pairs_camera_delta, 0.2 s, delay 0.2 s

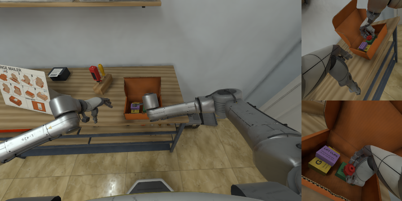R -22 38 826, 0 60 80, -3 -80 60, 39, tips 14 22 133, 26 77 136, 6 78 136, -11 71 131. L -271 73 672, 3 59 80, -45 73 -52, 104, tips 9 10 133, 24 -108 136, 7 -113 136, -11 -113 131. Base. Head -3 50. Camera 1505, 0 -64 -77

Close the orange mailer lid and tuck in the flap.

R: position x=+0 y=+0 z=+0 rotation rx=+0.0 ry=-0.1 rz=+0.1 grip=+13 thumb thumb_x=-1 thumb_y=-6 thumb_z=+1 index index_x=-1 index_y=+8 index_z=+0 middle middle_x=+0 middle_y=+8 middle_z=+0 ring ring_x=+0 ring_y=+14 ring_z=+0 | L: thumb thumb_x=+0 thumb_y=+0 thumb_z=+0 index index_x=+0 index_y=-5 index_z=-2 middle middle_x=+0 middle_y=+0 middle_z=+0 ring ring_x=+0 ring_y=+1 ring_z=+0 | base forward=+0 left=+0 turn_left=+0.0 | head pan=-0.1 tilt=+0.0
